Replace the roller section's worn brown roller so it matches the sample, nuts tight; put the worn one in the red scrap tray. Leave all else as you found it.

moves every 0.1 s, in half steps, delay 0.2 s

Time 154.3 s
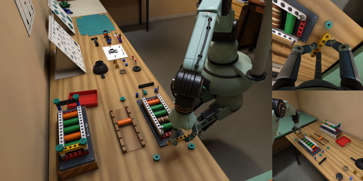C539 R536650363500600501532501405028t500491646i523518648m477518648e568550433

R503550490
R501534498
R500518500
R500508500
hold
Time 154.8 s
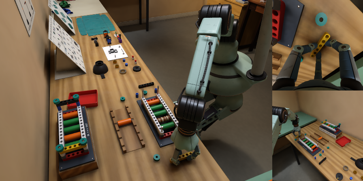C539 R538666356500600501532501405028t500491646i523518648m477518648e568562425

hold
Rt500505498i500497500m500497500
R501502498t500501500i499500500m501500500
Rt500498500i502501500m498501500
R501502498t500496500i504502500m496502500
R502502497t500486499i508502499m492502499
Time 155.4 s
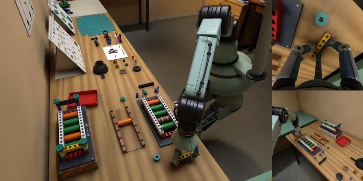C539 R538666355500600500532500405029t500491646i523518648m477518648e568562425

R502502497t500481499i507500499m493500499
R501500494t500487500i502497499m498498499
R501500494i496495500m504495500
R503500495t500500501i493495500m507494500
R502500497i494496500
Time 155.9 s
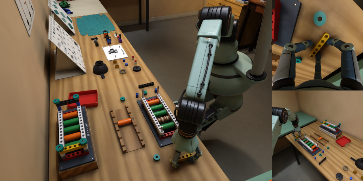C539 R538667354500600500533500405049t500473646i530519647m470519647e568563424

hold
hold
hold
R500482500
R500464500
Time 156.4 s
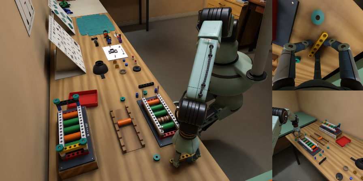C539 R539667354500600500533500405037t500473647i523514647m477513647e568564424

R500444509500508500500
R496432523500518500500
R492432546500536500500
R489446567501552498500
R487458580501562498500
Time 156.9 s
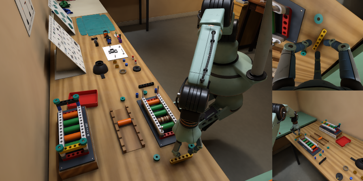C539 R538654357500600500523500403037t500473647i523514647m477513647e569556428

R486470584503566499500
R488478585503568499500
R485486586500568500500
R485492586500568500500
R487496587501568498500
